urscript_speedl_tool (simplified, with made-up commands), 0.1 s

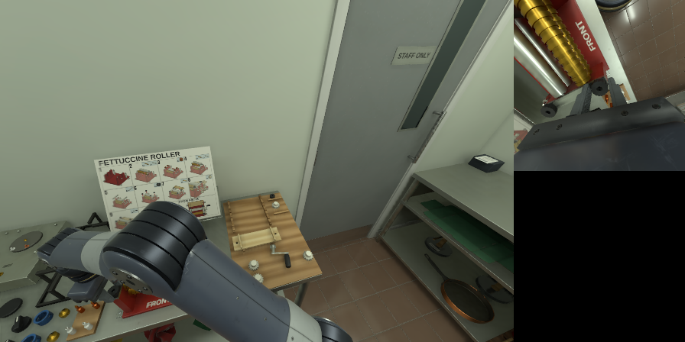R -420 604 230, 0 100 0, 6 0 -100, 34. Base. Camera 748, 0 59 81, 100 0 0

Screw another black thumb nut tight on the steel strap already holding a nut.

speedl(in_tool([-0.001, 0.000, -0.003, 0.00, 0.01, -2.14]), a=5)
rq_move(154)
set_base([0.000, 0.000, 0.00])
